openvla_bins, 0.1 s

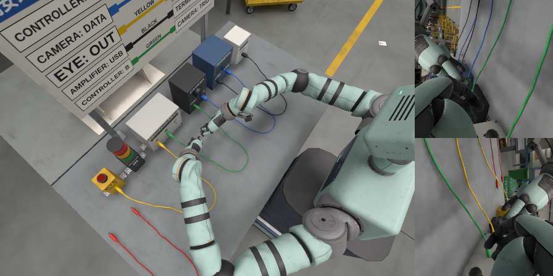R -6 -47 809, -47 -1 88, -61 73 -32, 18, tips 14 18 91, 14 61 92, 6 37 62. L -73 32 776, -47 -2 88, -61 73 -32, 18, tips 14 -18 90, 14 -61 92, 6 -36 62. Base. Camera 821, 2 -38 -92

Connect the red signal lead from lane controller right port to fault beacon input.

128 128 128 128 128 128 58 128 128 128 128 128 128 128 128 128 128 128 128 128 128 128 58 128 128 128 128 128 128 128 128 128 128 148 128
